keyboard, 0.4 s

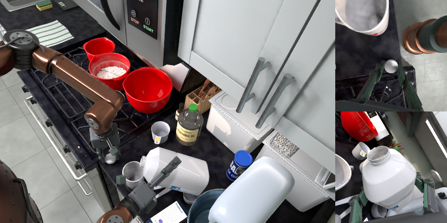R 52 778 382, 62 17 76, 34 -94 -7, 108. L -180 887 478, 0 100 0, -96 0 -27, 42. Camera 930, 5 77 63, 100 -6 0

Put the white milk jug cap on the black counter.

R> l1 x6 L> f7 w1 x13
